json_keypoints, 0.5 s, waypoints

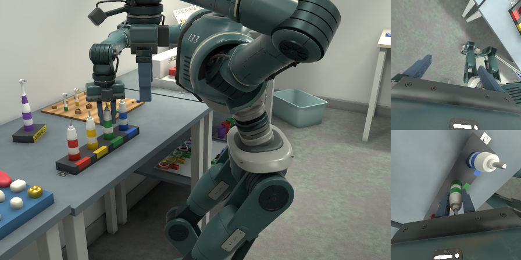R 377 -89 887, 0 0 -100, -97 -26 0, 26. L 233 345 1138, 0 0 -100, 0 -100 0, 110. Base. Camera 199 1117 1381, -7 -91 -40, -100 8 1
{"right": {"points": [377.0, -89.5, 1007.0, 399.2, -83.2, 887.0, 355.0, -95.1, 886.9]}, "left": {"points": [233.1, 345.2, 1257.9, 233.1, 280.2, 1137.9, 233.1, 410.2, 1137.9]}, "base": [0.0, 0.0, 0.000]}

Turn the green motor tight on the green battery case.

{"right": {"points": [377.3, -89.3, 1006.3, 382.1, -59.3, 886.3, 372.3, -119.6, 886.4]}, "left": {"points": [233.4, 345.3, 1257.9, 233.4, 280.2, 1137.9, 233.4, 410.2, 1137.9]}, "base": [-0.1, 0.0, 0.000]}
